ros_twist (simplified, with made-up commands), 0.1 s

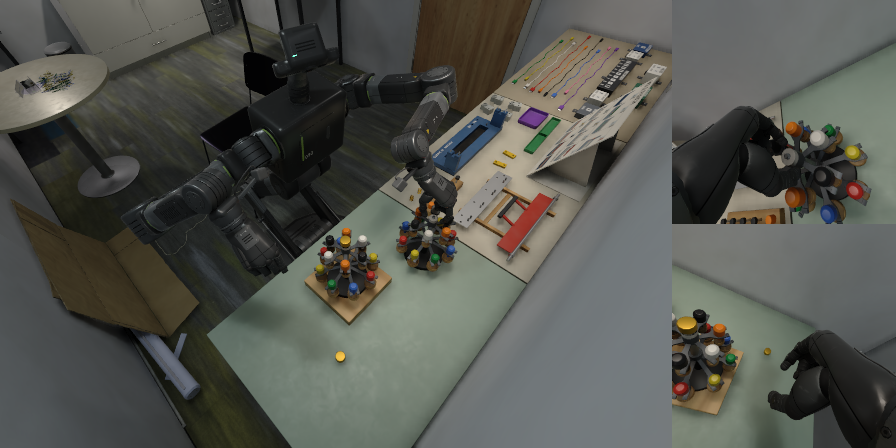R 401 -403 278, 2 20 -98, 99 -15 -1, 19, tips 16 23 124, 15 71 125, 7 43 74, -10 40 66, -21 39 59. L 563 4 195, -1 0 -100, -97 -26 1, 20, tips 15 -22 124, 15 -71 126, 7 -43 70, -10 -40 61, -22 -40 56. Base. Camera 788 -553 913, -46 40 -80, 71 70 -6

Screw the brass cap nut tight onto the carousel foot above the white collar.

right_twist: {linear: {x: 0.000, y: 0.000, z: 0.000}, angular: {x: 0.00, y: 0.00, z: 0.00}}
right_gripper: {position: 0.034}
right_thumb: {thumb_x: 0.000, thumb_y: -0.100, thumb_z: 0.010}
right_index: {index_x: 0.010, index_y: 0.098, index_z: 0.006}
right_middle: {middle_x: -0.010, middle_y: 0.070, middle_z: 0.171}
right_ring: {ring_x: 0.000, ring_y: 0.000, ring_z: 0.000}
right_little: {little_x: 0.000, little_y: 0.000, little_z: 0.000}
left_twist: {linear: {x: 0.000, y: 0.000, z: 0.000}, angular: {x: 0.00, y: 0.00, z: 0.00}}
left_gripper: {position: 0.020}
left_thumb: {thumb_x: 0.000, thumb_y: 0.000, thumb_z: 0.000}
left_index: {index_x: 0.000, index_y: 0.000, index_z: 0.000}
left_middle: {middle_x: -0.010, middle_y: -0.006, middle_z: 0.012}
left_ring: {ring_x: 0.000, ring_y: 0.002, ring_z: 0.015}
left_little: {little_x: 0.000, little_y: 0.000, little_z: 0.000}
cmd_vel: {linear: {x: 0.000, y: 0.000}, angular: {z: 0.00}}
